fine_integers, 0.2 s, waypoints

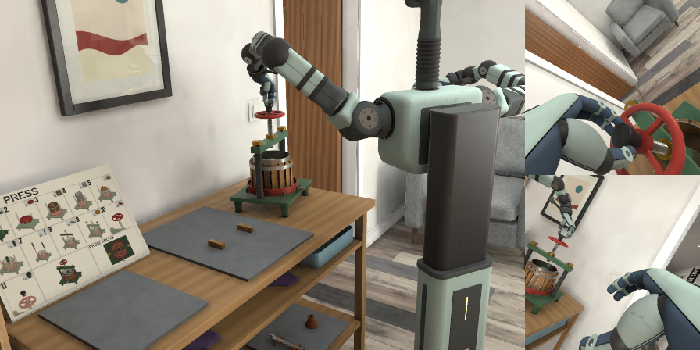R 428 -296 352, 6 66 -75, 59 58 56, 60, tips 13 3 105, 20 76 105, 5 76 105, -8 34 55. L 507 314 381, 0 1 -100, -73 69 1, 25, tips 14 -20 104, 20 -59 105, 5 -57 105, -8 -35 48. Base. Camera -1069 941 643, 89 -34 -30, -37 -93 -5
42793,-29573,35233,-9023,-26368,-10347,6032,1293,290,10468,1971,7573,10525,496,7592,10518,-842,3384,5548,50689,31445,38141,-12430,28842,131,2500,1369,-2019,10422,2029,-5858,10540,493,-5700,10506,-829,-3507,4815,0,0,0

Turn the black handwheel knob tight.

42776,-29604,35246,-9017,-26376,-10347,6060,1299,277,10466,1969,7591,10524,493,7609,10519,-845,3392,5477,50557,31365,37982,-5361,30997,241,930,1366,-3769,9922,1821,-4648,10185,497,-4790,10150,-827,-3470,4808,-15,2,7
